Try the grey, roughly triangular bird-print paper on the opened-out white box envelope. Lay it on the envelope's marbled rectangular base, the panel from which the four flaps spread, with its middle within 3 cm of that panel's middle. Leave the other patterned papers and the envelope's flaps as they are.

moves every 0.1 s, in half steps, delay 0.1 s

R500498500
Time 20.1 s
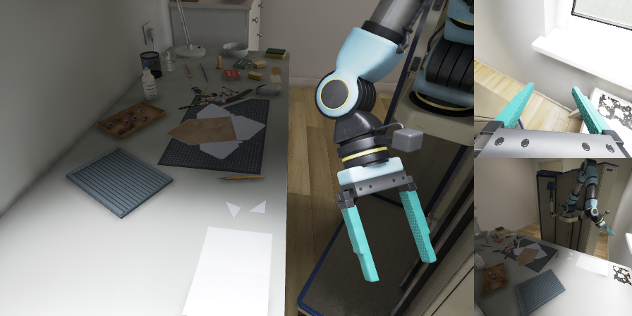C538 R559594310525565429405504470080e584475378

R495498507500502500500
R488498513501506502500
R471500527504516502500
R455500546506526500500
R439500567507534499500
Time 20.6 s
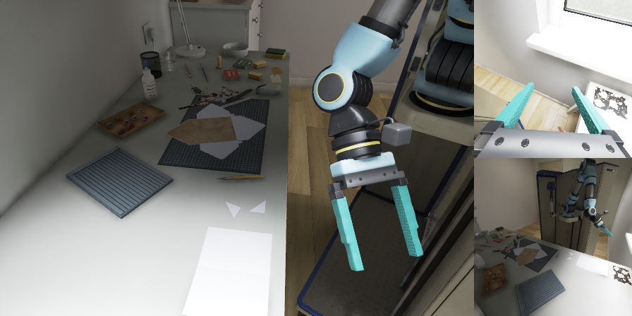C538 R554594315519567428402504479080e585474380

R426500583510542499500
R424502596512550498500
R426504602510552497500
R429508605509552495500
R435508605509552492500e502492521
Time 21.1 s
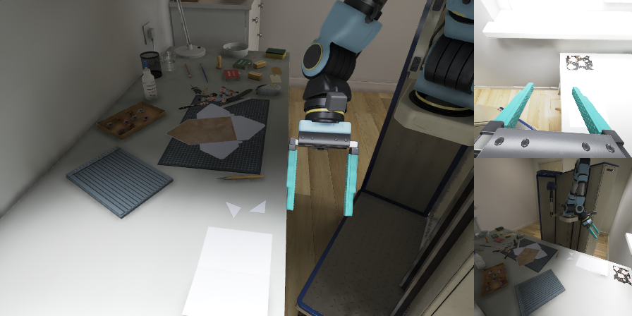C538 R534595339489573433403506523080e586470389

R441508607509552492500e504494517
R446508606508552491500
R450510608508552491500
R453510608506552492500
R456510608506552492500
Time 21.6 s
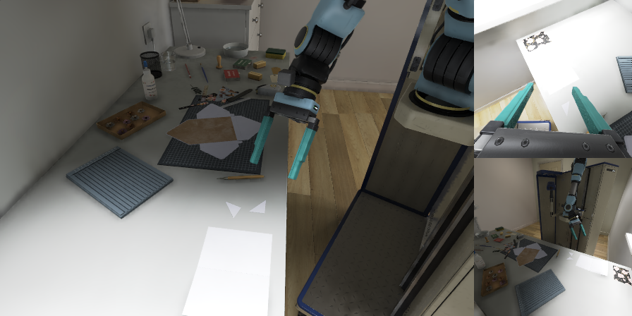C538 R518598369466580450426511567080e585469395

R458510609506552492500
R461510612505552493500
R464510612505552493500
R464508615505554493500
R465508616505554496500
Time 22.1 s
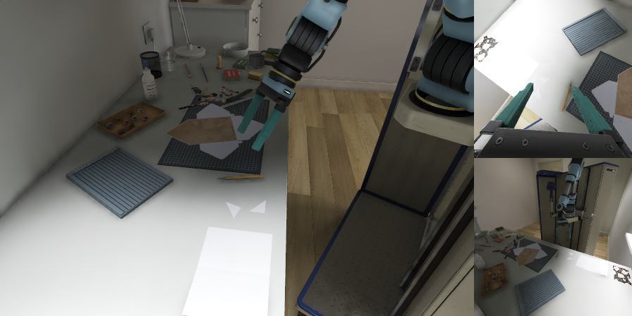C538 R506601403452585477474511596080e581470400

R469508618505552496500e473514502
R470506620506552498500e471514503
R470504622507554499500e468516506
R470502625506554500500
R472502628507552502500
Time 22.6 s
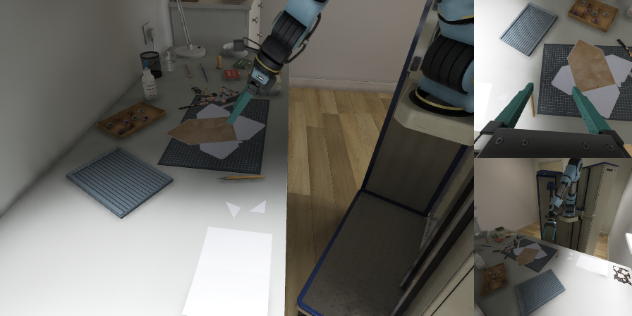C538 R498603433449586504520507598080e574473402

R474500630508552504500
R474500630511552504500
R475500631511552504500
R476500633511550507500
R478500634512550508500
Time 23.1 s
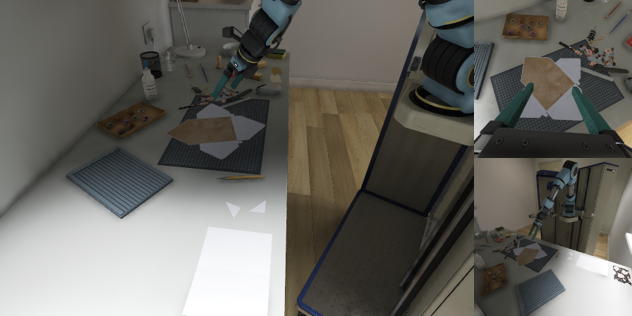C538 R490604473457582538567501574080e560482409

R479502633514550507500
R481506632512548505500
R484514629512548505500
R487522629512548505500
R490532621510546505500
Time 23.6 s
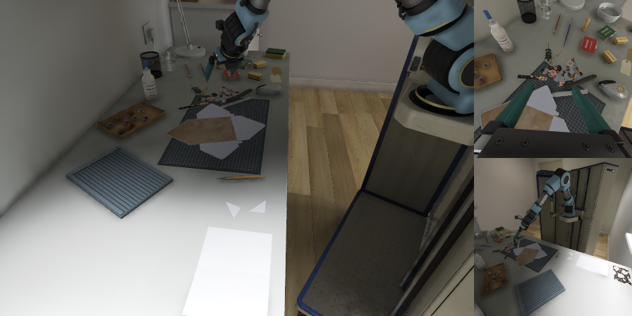C538 R485606505475576560592499539080e548493420

R497540618507546505500
R503548602504542502500
R506552584500536500500
R510548565498530501500
R513542546496524501500
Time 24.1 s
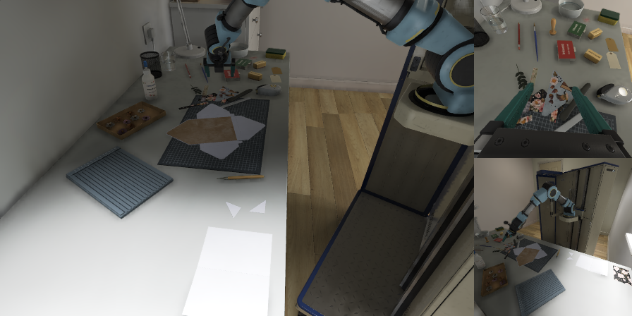C538 R485619534500573568600500500080e537514440

R510532531496516501500
R506518519497510500500e504522536
R502508509
hold
R502500499498500501500
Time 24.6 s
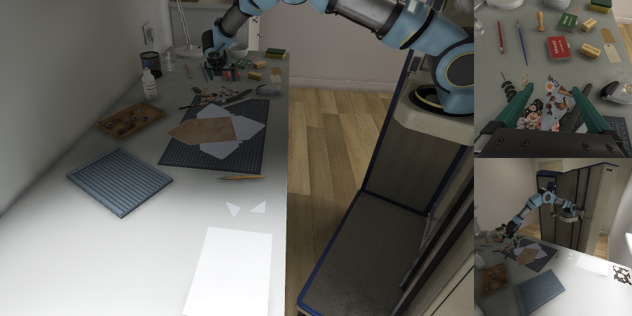C538 R487626540508575566599500489080e536524451

hold
hold
R504504499
R509512498
R515530496
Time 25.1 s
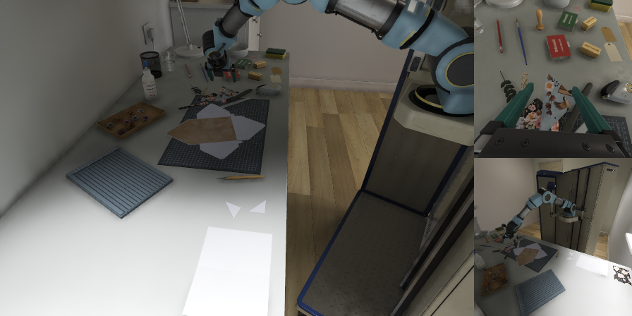C538 R487627540508575565599500488080e536523452

R516548494
R512550495
R506540498
R502526499
R502514499
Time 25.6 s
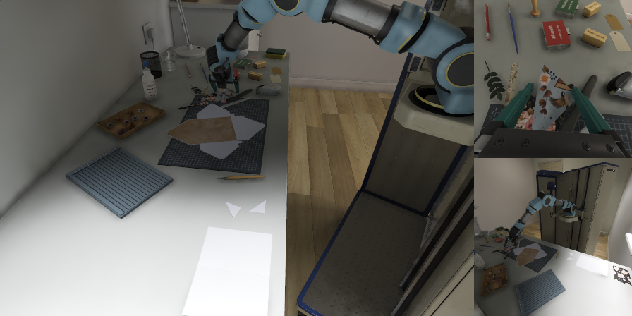C538 R490638539508575565599500488080e534530451

R502510499
hold
hold
R504508499498500504490
R507508499498500504479
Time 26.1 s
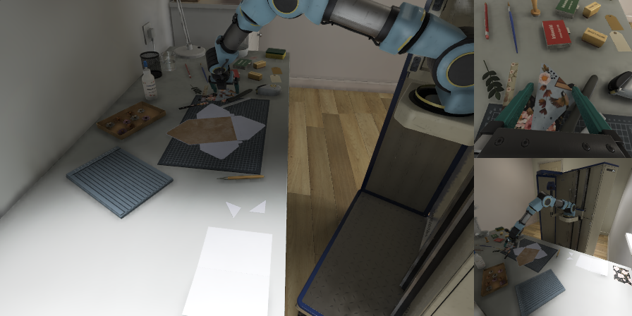C538 R490639539508575566599499489079e533531451

R506508498
R506508498498500504490
R503508497498500504494
R503508497
hold
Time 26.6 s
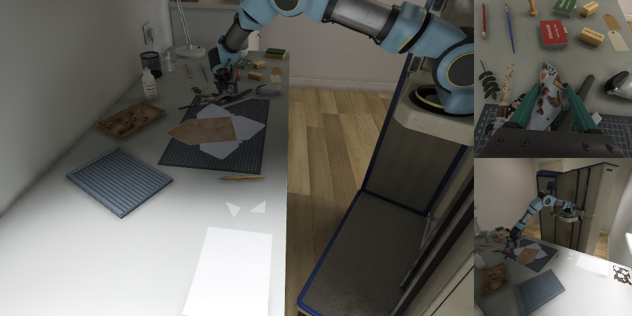C538 R492638539508575566599499488054e534530450

R502508499
R502498499
R502488499
R500468497
R500450494
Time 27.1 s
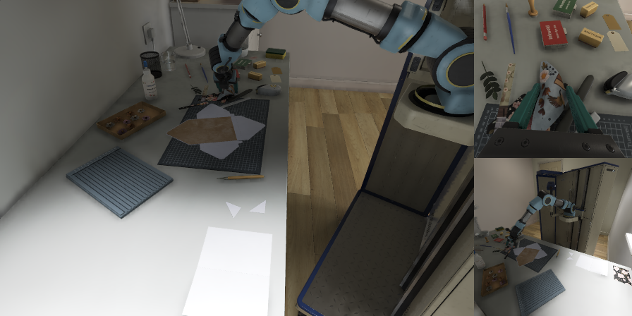C538 R492637539508575565599500488054e534528450

R501444492
R501446489
R500456487
R501470489
R500484494
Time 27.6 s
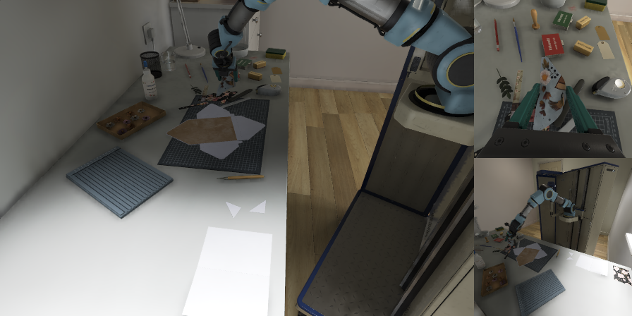C538 R492624536507576565599501488054e538518448

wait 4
R502498499
hold
R502496499
hold
hold
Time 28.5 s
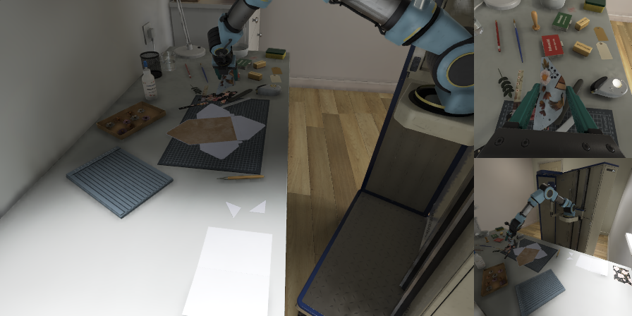C538 R492623536507576565599501488054e538516448

hold
R501498492500496500500
R498494479500492500500
R494490458500484500500
R491490440499478498500
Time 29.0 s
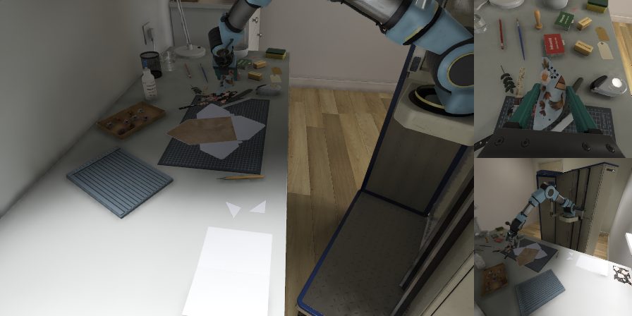C538 R491622532504576565600501493054e538515446

R488490424497472500500
R486490412497468500500
R485492408497466500500e504470421
R485496408497466500500e502478419
R485498411499468498500
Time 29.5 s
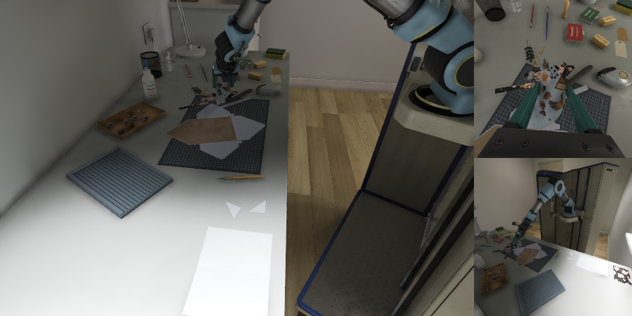C538 R487620510486577562598500522054e540505429

R485500411499468498500
R485506408497466500500
R485510408497466500500
R485518411499468498500
R486528415499468498500
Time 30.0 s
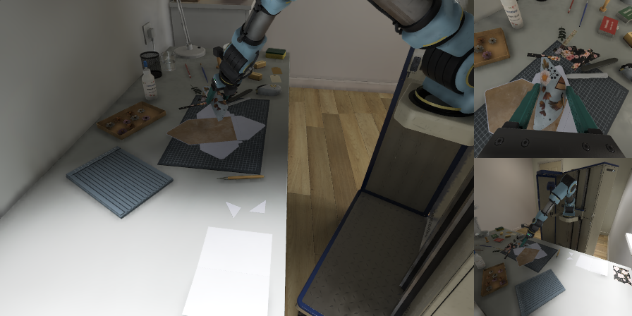C538 R483622482466578552584500554054e540507398

R489544431499474498500
R491554450500482500500
R495550473500490500500
R498538488
R502524499
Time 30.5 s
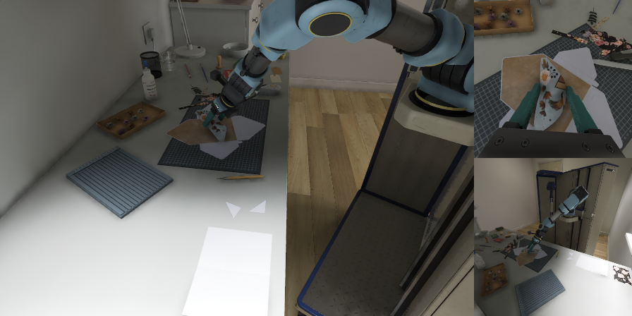C538 R481634470460579546575500566054e537522382

R503512500
R501502502
hold
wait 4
R501500502
hold
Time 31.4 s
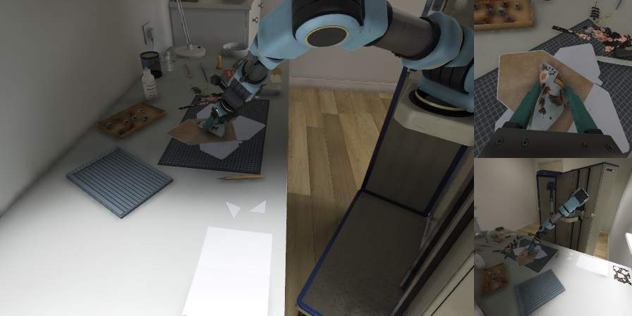C538 R481637470460579546575500566054e536526381

R501498502
hold
hold
R500498500500498500526
hold
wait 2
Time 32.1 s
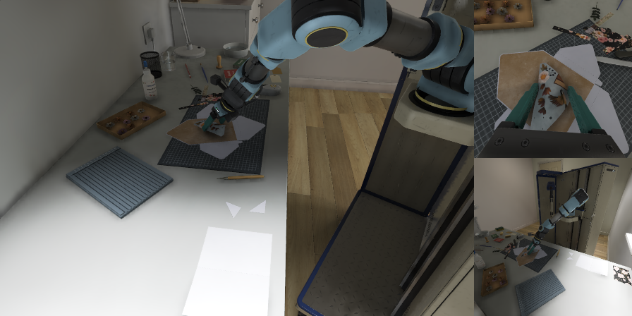C538 R481637470459579546574500567065e536526381

hold
hold
R501496502
R503486500
R505472496
R509450489
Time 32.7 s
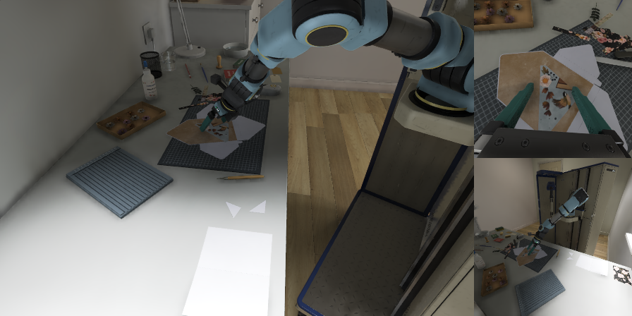C538 R481635470459579546575500567080e537523381

R515434484
R523424478
R525426471
R523440475
R519460482
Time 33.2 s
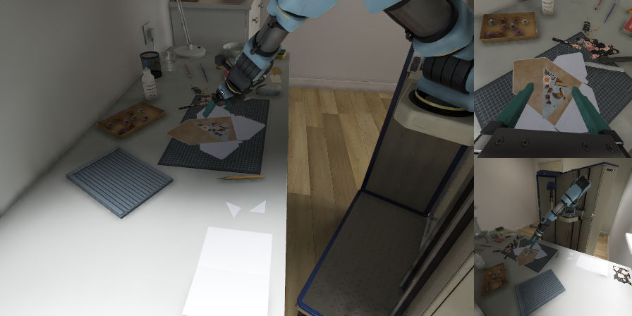C538 R486618465459579546574500567080e547505381

R509480489
hold
hold
R501498502
hold
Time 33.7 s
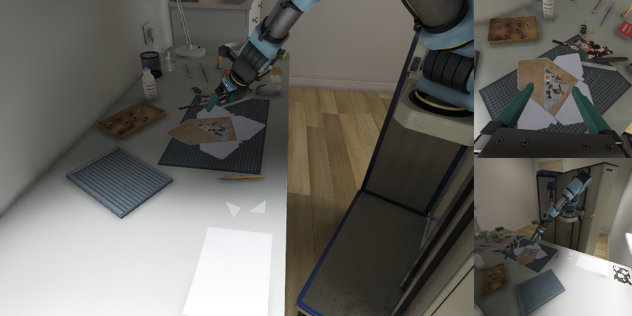C538 R488613463459579546574500567080e551499382

hold
hold
hold
hold
hold
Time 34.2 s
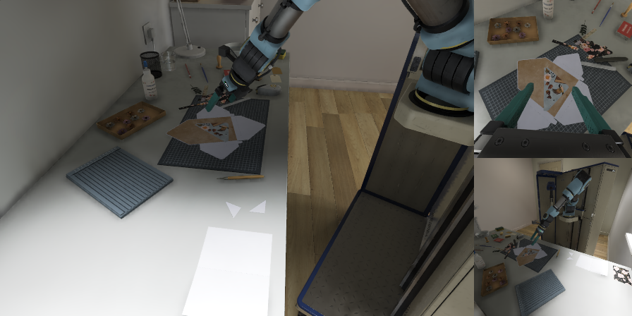C538 R488613463459579546574500567080e551499382

done
